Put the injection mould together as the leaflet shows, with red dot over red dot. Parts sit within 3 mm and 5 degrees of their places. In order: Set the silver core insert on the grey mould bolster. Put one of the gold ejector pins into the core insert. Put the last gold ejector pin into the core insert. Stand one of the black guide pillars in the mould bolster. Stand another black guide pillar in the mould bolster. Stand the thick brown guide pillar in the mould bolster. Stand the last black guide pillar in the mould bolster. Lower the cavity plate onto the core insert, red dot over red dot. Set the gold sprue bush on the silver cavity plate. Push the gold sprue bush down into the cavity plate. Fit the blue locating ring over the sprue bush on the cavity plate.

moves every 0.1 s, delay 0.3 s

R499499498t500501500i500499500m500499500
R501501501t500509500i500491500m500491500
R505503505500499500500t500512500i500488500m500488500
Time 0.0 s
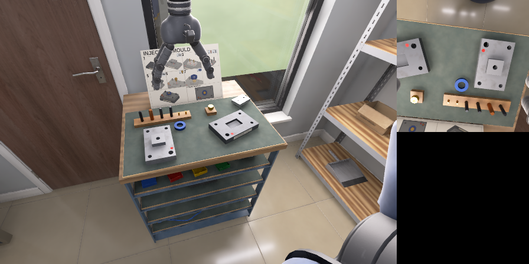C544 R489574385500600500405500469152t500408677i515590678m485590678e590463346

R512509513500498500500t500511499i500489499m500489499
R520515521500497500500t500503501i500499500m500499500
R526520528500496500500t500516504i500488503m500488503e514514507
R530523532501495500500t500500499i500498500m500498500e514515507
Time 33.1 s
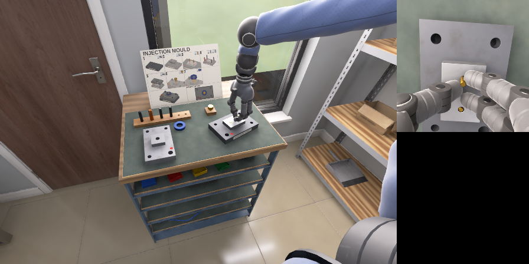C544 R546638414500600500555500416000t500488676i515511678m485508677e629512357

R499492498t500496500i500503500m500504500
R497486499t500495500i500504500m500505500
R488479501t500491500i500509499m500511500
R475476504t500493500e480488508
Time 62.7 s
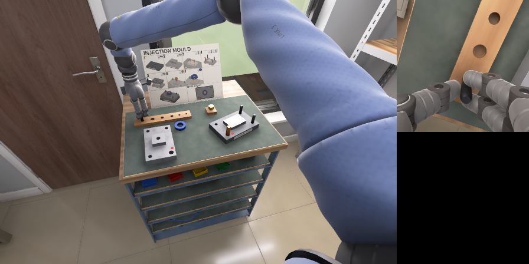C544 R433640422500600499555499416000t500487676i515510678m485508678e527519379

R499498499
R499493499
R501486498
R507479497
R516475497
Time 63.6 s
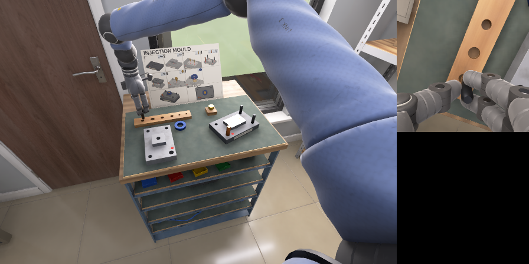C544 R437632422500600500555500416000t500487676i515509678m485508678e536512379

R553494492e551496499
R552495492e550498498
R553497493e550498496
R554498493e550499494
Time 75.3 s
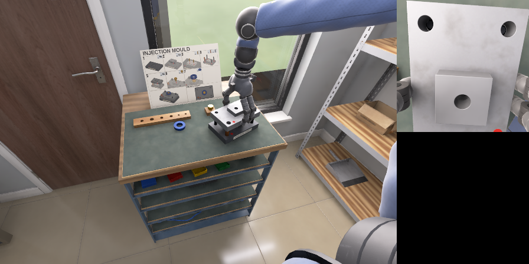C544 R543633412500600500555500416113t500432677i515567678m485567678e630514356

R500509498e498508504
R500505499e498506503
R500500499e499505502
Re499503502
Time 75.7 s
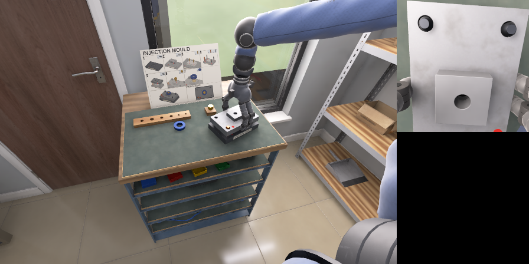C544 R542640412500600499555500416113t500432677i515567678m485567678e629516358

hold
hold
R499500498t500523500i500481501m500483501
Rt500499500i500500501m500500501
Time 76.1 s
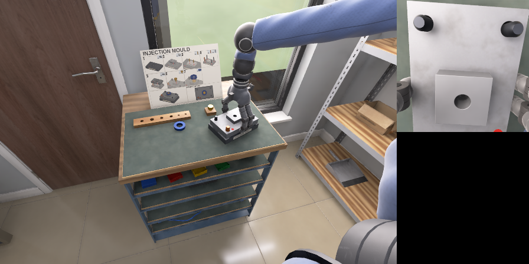C544 R543641412500600499555500416113t500432677i515567678m485567678e629517358

Rt500498500i500501500m500501500
R499499499t500498500i500503500m500503500
R500495499t500497500i500503500m500503500
R500490499t500492500i500507500m500508500
R500485498t500493500i500507500
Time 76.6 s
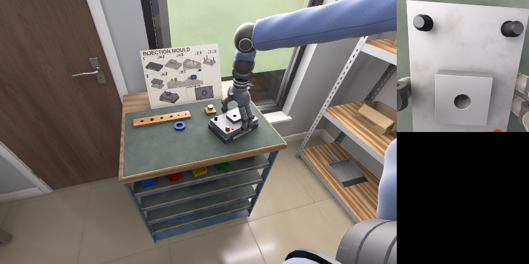C544 R543642412500600499555500416118t500429677i515569678m485569678e629517359

R499482498t500497500i500503500m500503500
R499484498e498493498
R499488499
hold
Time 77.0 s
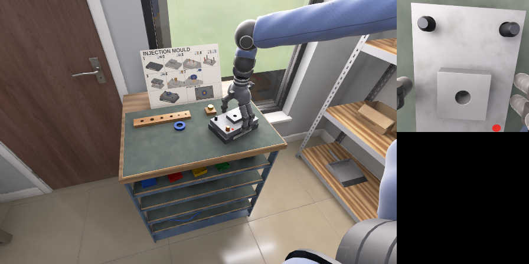C544 R543638412499600500555500416132t500422677i515576678m485576679e630516357

hold
R500498499
hold
R499497499t500506500i500496500m500497500
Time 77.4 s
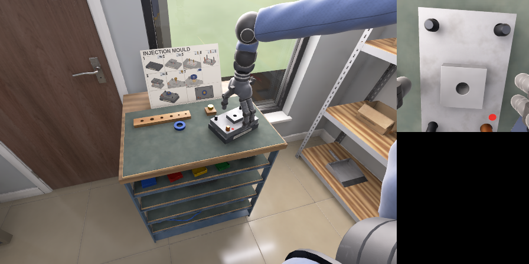C544 R543634412499600500555500416131t500423677i515576678m485576679e630513357

R498493499t500514500i500489500m500489500
R497488501i500489500
R490482509i500489500m500489500
R482480519t500503500i500488500m500489500
R474484529t500503500i500488500m500489500
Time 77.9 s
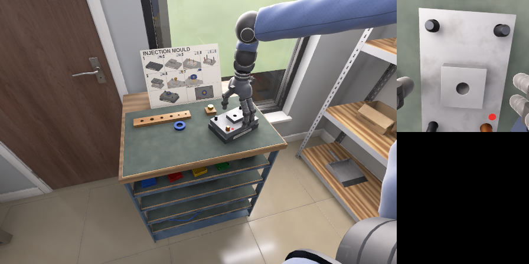C544 R542632412499600500555500416115t500432677i515569678m485569679e630512356

R469492535500501499500t500505500i500488500m500489500e458494522
R467498537t500507500i500488500m500489500e454496523
R467501537t500508500i500488500m500489500e455500522
R469506535t500509500i500488500m500488500
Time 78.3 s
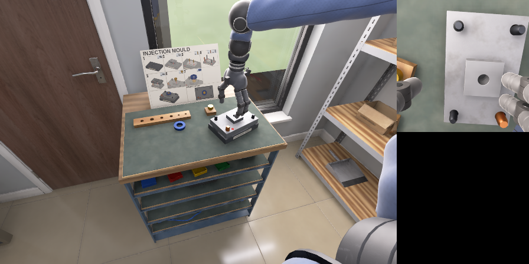C544 R535626422499600499555500416096t500438677i515555678m485556678e617509363

R472512531t500508500i500488500m500488500
R480518523t500511500i500495500m500489500
R487520514t500512500i500495500m500494500
R494517505t500512500i500497500m500496500
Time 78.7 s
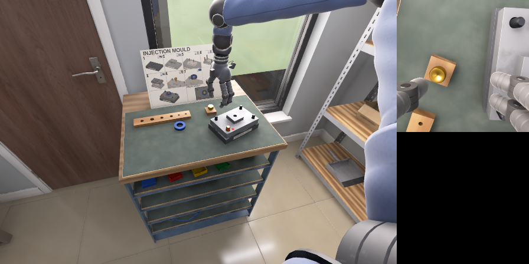C544 R523628436500600499554499416075t500446677i515542678m485545679e603509369

R498511500t500503499i500496499m500495499
Rt500514497i500487497m500487497
R500500498t500503499i500498499m500498499
Rt500513497i500492498m500493498
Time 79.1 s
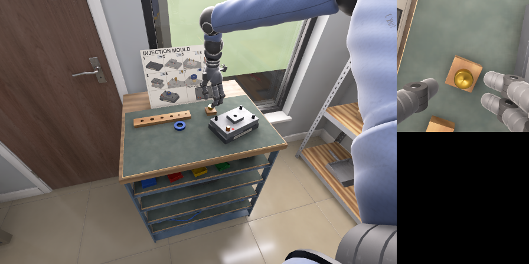C544 R517636443500600499554499416051t500461677i515535678m485535679e594514374

Rt500498501i500506501m500506501
R500498499t500497502
R500496499i500506502
R500494498
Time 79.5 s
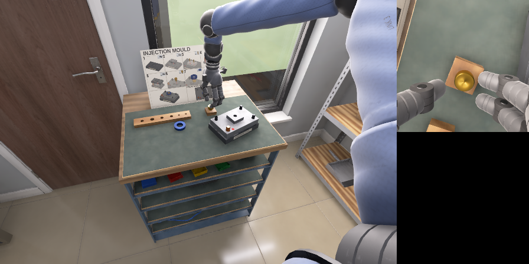C544 R517637443500600500554500416034t500470674i515527676m485527676e595515374

R500497498
R500502498
R499503499
hold
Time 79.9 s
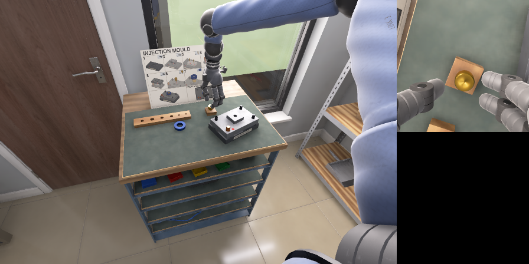C544 R517636443500600500554500416045t500465677i515533678m485533678e595514374

hold
hold
R500501498500499500500t500506500i500495500m500496501
R500505498
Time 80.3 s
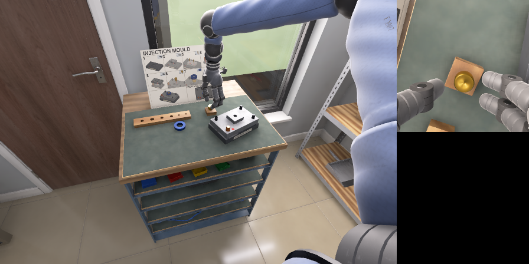C544 R517637443500600500554500416045t500465677i515533678m485533678e595515374

R499510499t500506500i500495500m500495500
R499512499t500506500i500495500m500494500e494507504
R499510499t500506500i500495500m500494500
R499505499500500500500t500506500i500495500m500495500
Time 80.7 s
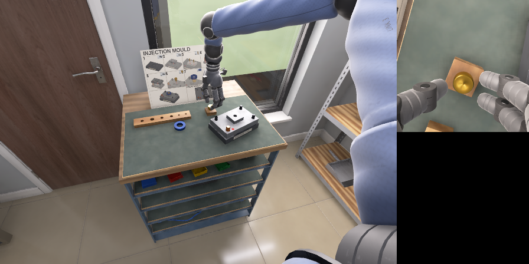C544 R517640443500600499555500416036t500471677i515529678m485529678e595516375

Rt500506500i500495500m500494500
R500499498t500506500i500495500m500494500
Rt500501500i500495500m500499500
Rt500506498i500496499m500496499
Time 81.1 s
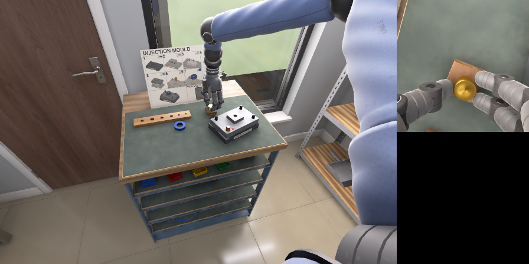C544 R517643443500600499555499416023t500478677i515523678m485523678e594517375

Rt500515494i500490496m500489496
R499498499t500523490i500485494m500483494
R499492499t500518492i500488495m500487495
R500485498
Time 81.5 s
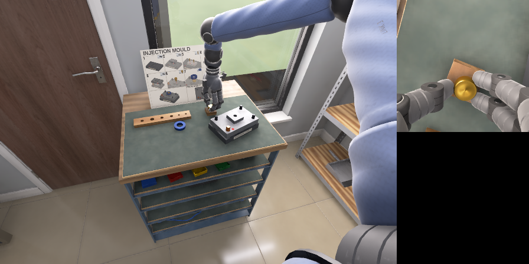C544 R517643443500600499555499416020t500479677i515521678m485521679e594517375

R503477494i500487495m500487495
R508472489t500517493i500486495m500486495
R517471478t500519492i500484494m500484494
R525472468t500521490i500482493m500483493
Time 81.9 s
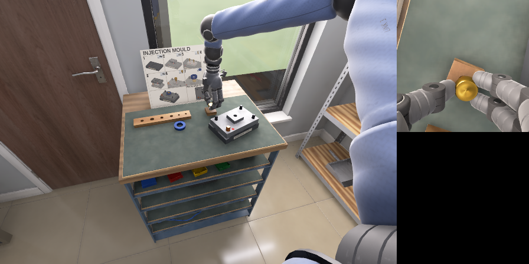C544 R518639442500600499555499416018t500481676i515521678m485521678e595515374

R531474462t500522490m500482493e540488479
R532476460e540489477
R531479460
R530484462
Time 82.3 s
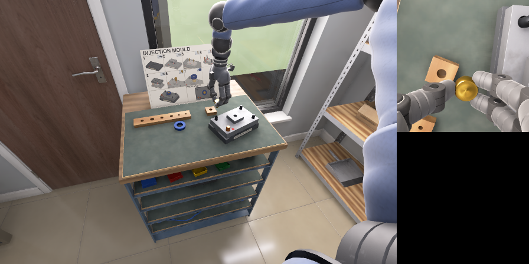C544 R527628431500600500555500416017t500481676i515521678m485520678e610509366

R526490468
R519498475
R511503485
R504507493
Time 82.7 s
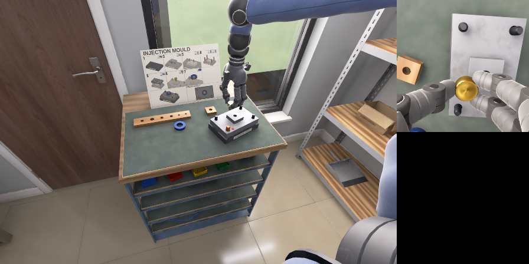C544 R539621416500600500555500416017t500481676i515521678m485520678e626508357

hold
R499501498
hold
hold
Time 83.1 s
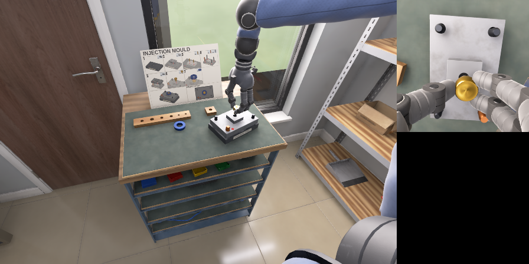C544 R542624413500600499555500416017t500481676i515521678m485520678e630509355

R499498500498500499500t500526487i500478491m500479491e493498504
R498499501497500498500t500534481i500472487m500472487e489496506
R497501502496500498500t500535481i500471487m500471487
R497503501495500498500
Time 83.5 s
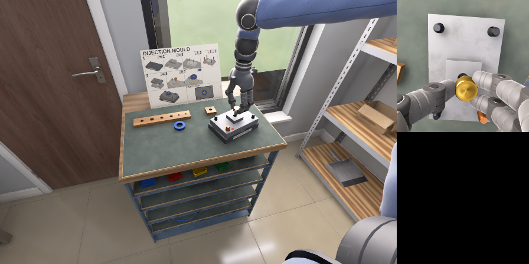C544 R543624413500600498555498416017t500481676i515521678m485520678e629509356

R499505500t500534481
R499507499
R500508498
R500506498
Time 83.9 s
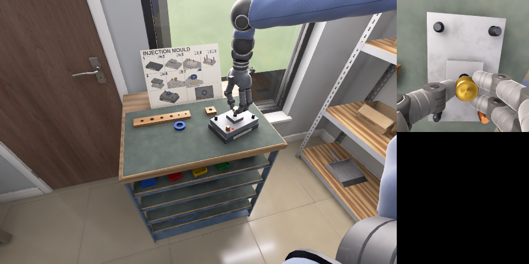C544 R542626413503600492555492417016t500481676i515521678m485520678e624508358

R500504499
R500503499
hold
hold
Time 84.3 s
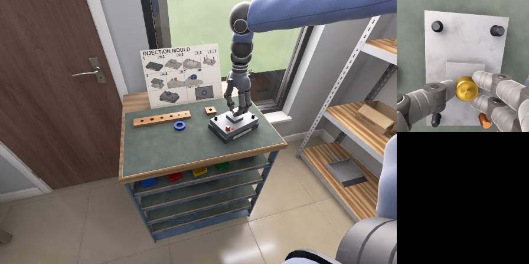C544 R542628414503600492555492417016t500482675i515521678m485520678e624510359

Rt500526487i500477491m500478491
Rt500509497i500492498m500492498
Rt500499500i500501500m500501500
R499500499t500498500i500502500m500502500
R499494499t500497500i500503500m500503500
R499486498t500497500i500503500m500503500
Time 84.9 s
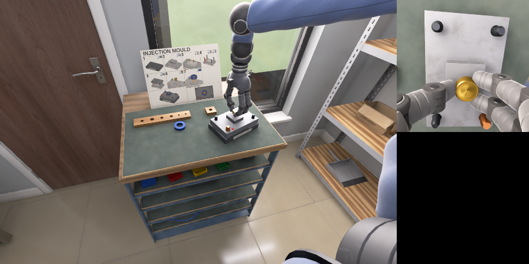C544 R542628414503600492555492417018t500481676i515522678m485521678e624510360

R500480497t500494500i500504500m500503500
R501478495i500503500
R506484488503500501500i500501500e515496488
R511493481505500502500t500498501i500499500
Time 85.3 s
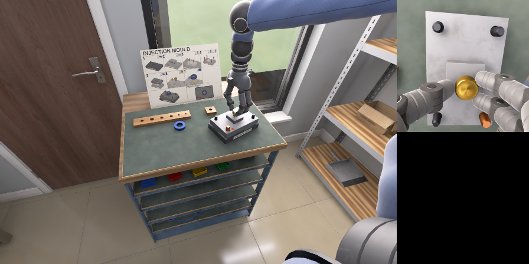C544 R542626413503600492555492417025t500478676i515525678m485524678e624509359

R512502481505500502500
R508508487503500501500
R502512494
R499512498500500500500
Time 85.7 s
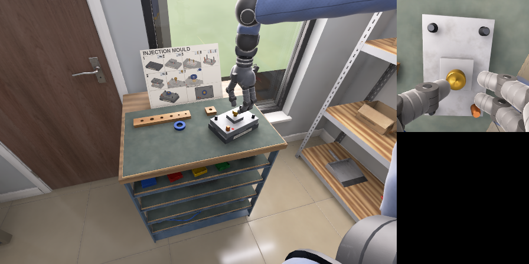C544 R545621408501600497555497416032t500472676i515527678m485526678e633508352

R499512498
R500515498
R501517498
R501517498
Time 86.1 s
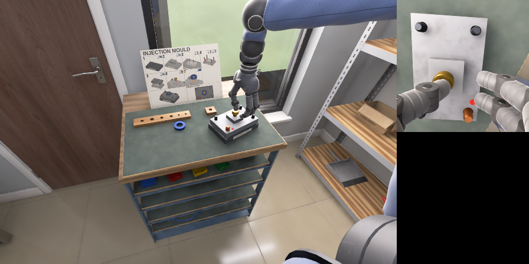C544 R546624407500600500555500416031t500473676i515527678m485527678e635511352

R501516498t500498501e496505505
R501518497t500496503
hold
R502517496t500493505
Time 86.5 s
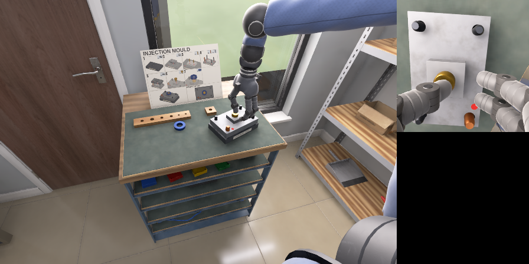C544 R546628408499600501555502416029t500475675i515527678m485527678e636512353

Rt500492505
Rt500491505
Rt500485505i500505500m500505500
R502511496t500473505i500513500m500513500
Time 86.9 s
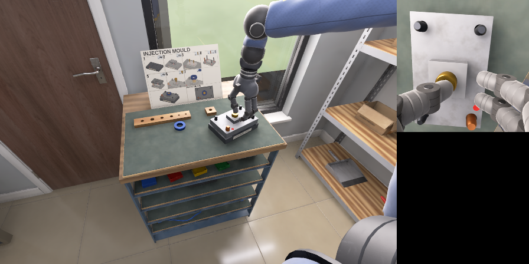C544 R546628408498600503554503416027t500477674i515527678m485527678e637513353

R502504496t500464504i500517500m500517500
R499491498t500462503
R493480499497498498500t500469501
R478474500498495498500t500501499
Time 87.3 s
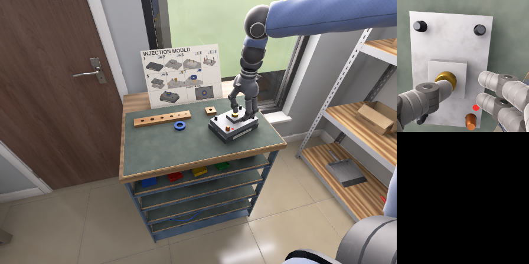C544 R546628408498600502555503416041t500471675i515534678m485534678e637512352

R464479501499491499500t500513499e469481515
R452492503500488499500t500515499e459485522
R448503505500487499500t500509500e455492525
R448511506500487500500t500504500e455499525
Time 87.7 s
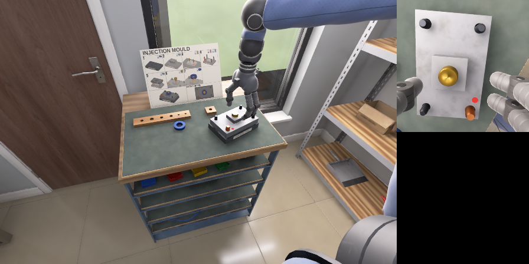C544 R541621407500600499558500419080t500441677i515544678m485544678e628506354

R448514506500487501500e455502524
R448515505500487501500e455505523
R448516504500487501500e454506521
R449518504501487501500
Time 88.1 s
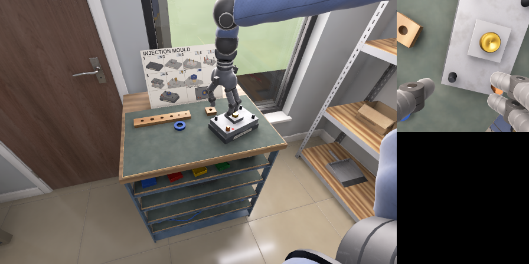C544 R520623410501600499573499431068t500453677i515544678m485544678e609504365

R449519504501487501500
R451520504501487500500
R454520504500488501500
R462520503500491501500e463513512
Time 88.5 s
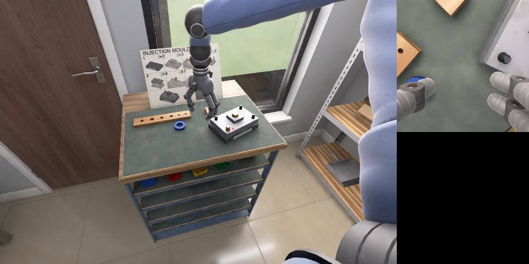C544 R499631412501600499584499446068t500454677i515544678m485544678e589506373

R472520502501493501500e472512509
R484515501
R495511499
R499505499
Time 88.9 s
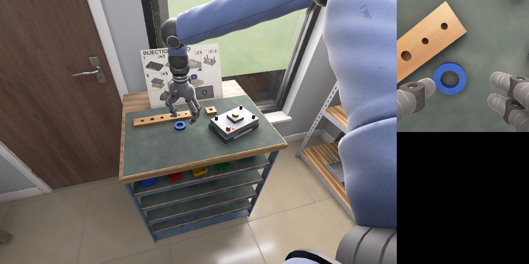C544 R482640414501600498592498460068t500454677i515544678m485544678e572510378

hold
R499498499500499500500
hold
R500499499500500500500
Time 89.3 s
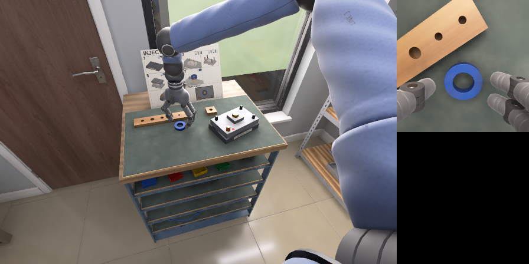C544 R479644415501600499593499462068t500454677i515544678m485544678e571512379

R500499499
hold
R499500499t500505500i500495500m500495500
R499502499
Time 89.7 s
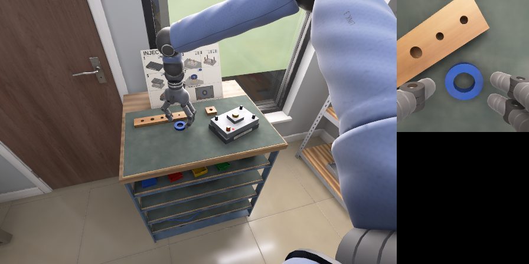C544 R479644415501600499593499463068t500454677i515544678m485544678e571512379

R500505499t500505500i500495500m500495500
R500509498t500505500i500495500m500495500
R500509498t500505500i500495500m500495500
R499507498t500505500i500495500m500494500
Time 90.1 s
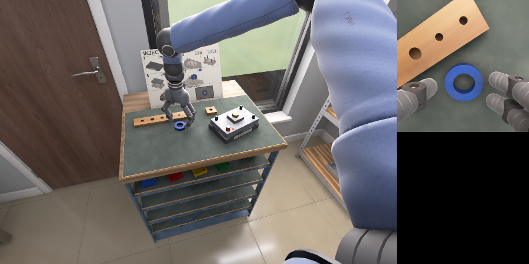C544 R479645415501600499593499462060t500458677i515540678m485540678e571513379

R499503499t500505500i500495500m500494500
Rt500501500i500499500m500499500
Rt500505499i500497499m500496499
Rt500509497i500493498m500493498
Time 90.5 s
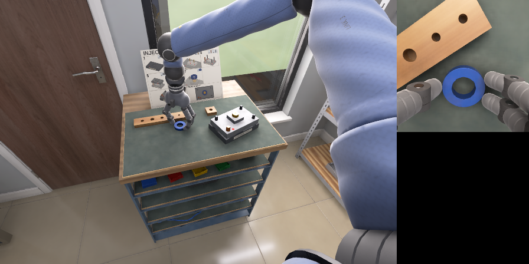C544 R479649415501600499593499462050t500463677i515535678m485535679e571515380

Rt500513497i500490498m500490498
Rt500512497i500491498m500490498
R500495499i500491498
R500490499
R505481498
R514471498
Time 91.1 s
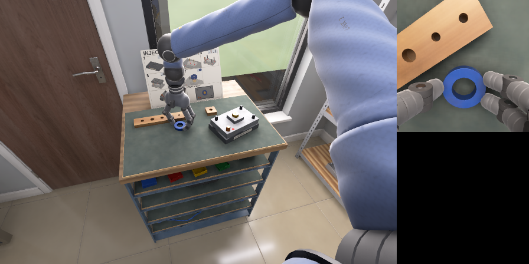C544 R479649415501600499593499462048t500464676i515534678m485534678e571515380

R526466498e527481489
R537467498
R545472497
R549477497
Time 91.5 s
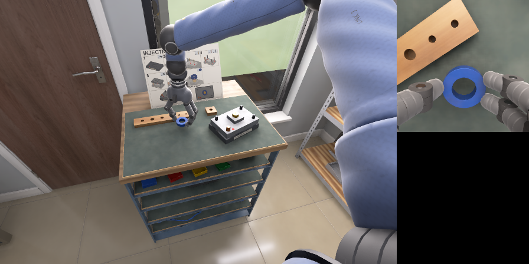C544 R485639414500600499593499463048t500464676i515534678m485534678e578509377

R550480498e544493484
R551482497e543493482
R550484496e543495481
R551486497e542499481
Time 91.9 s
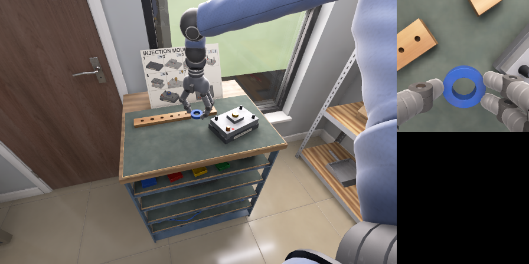C544 R505629414500600499593500463048t500464676i515534678m485534678e597504370

R550487498e541502481
R550489497e540503480
R544492497e534504482
R536497497e527506486
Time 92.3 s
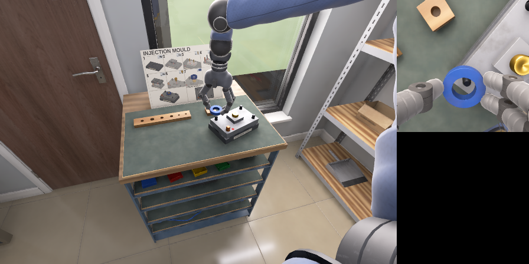C544 R526624413500600499593500463048t500464676i515534678m485534678e615502361

R524503498e517507492
R511506499
R502505499
hold
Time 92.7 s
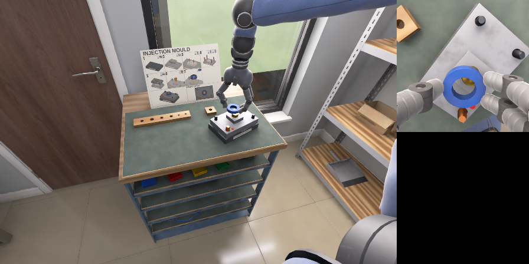C544 R541623412500600499593500463048t500464676i515534678m485534678e627504354

hold
hold
R500501499
R500504500498501501500
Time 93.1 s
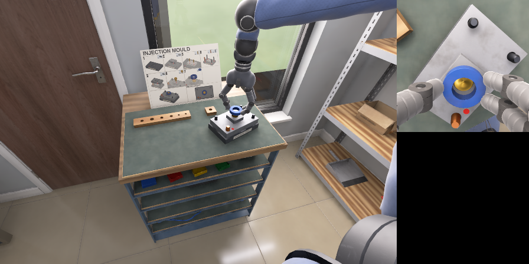C544 R542624412500600499593499463048t500464676i515534678m485534678e628505354

R499507500
R499509499
R499509498
R500506498
R500503499
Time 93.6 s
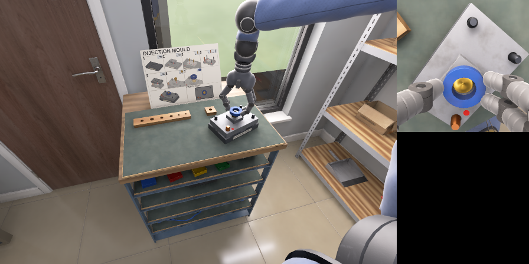C544 R542627413500600497592499462048t500464676i515534678m485534678e627507356

R499500499
hold
hold
Rt500509498i500493499m500492498
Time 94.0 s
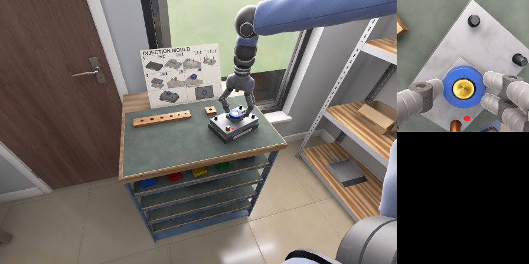C544 R542630413499600497592499462048t500464676i515534678m485534678e627508356

Rt500503500i500498500m500497500
Rt500499500i500501500m500501500
R500497499t500498500i500502500m500502500
R500492499t500497500i500503500m500503500
